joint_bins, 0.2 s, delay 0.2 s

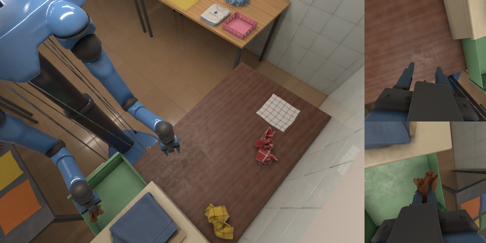R joints -3 -6 115 -21 -101 -1, 419 -278 218, 13 -35 -93, -5 -94 34, 14. L joints 2 7 108 6 -107 -31, 495 212 245, 14 -9 -99, -51 -86 0, 56. Torso joints 838. Base. Camera 792 110 1232, -35 24 -90, 70 71 -8

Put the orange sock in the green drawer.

123 133 102 109 137 137 21 128 128 128 128 128 128 151 128 128 128 128
